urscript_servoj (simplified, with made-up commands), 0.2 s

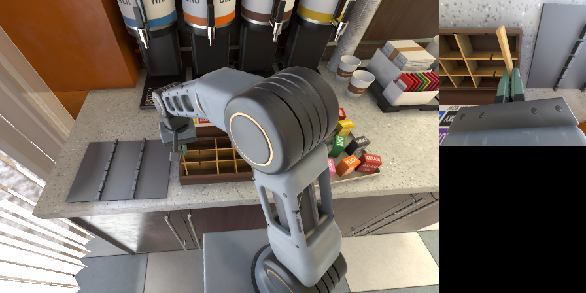R joints -35 21 105 2 57 22, 410 251 117, -5 0 -100, -19 98 1, 3. Torso joints 496. Base. Head -4 53. Camera 14 161 646, 60 -4 -80, -7 -100 0
servoj([-0.6085, 0.3583, 1.8305, 0.0387, 0.9970, 0.3908])
rq_move(248)
set_torso([0.496])
set_base([0.000, 0.000, 0.0000])
set_head([-0.0714, 0.9250])

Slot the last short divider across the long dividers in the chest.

servoj([-0.5105, 0.3542, 1.8727, 0.0304, 0.9702, 0.4755])
rq_move(255)
set_base([0.000, 0.000, 0.0003])
